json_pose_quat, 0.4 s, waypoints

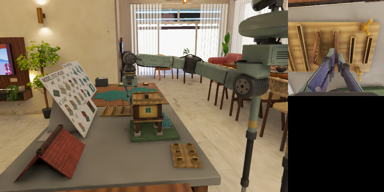R 759 -299 65, 0 0 -100, -100 7 0, 5. Base. Camera 762 872 384, -7 -97 -24, -100 7 -2
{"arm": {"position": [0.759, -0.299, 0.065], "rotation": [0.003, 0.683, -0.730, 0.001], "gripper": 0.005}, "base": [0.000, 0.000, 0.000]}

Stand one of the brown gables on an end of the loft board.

{"arm": {"position": [0.740, -0.237, 0.139], "rotation": [0.003, 0.519, -0.855, 0.001], "gripper": 0.001}}
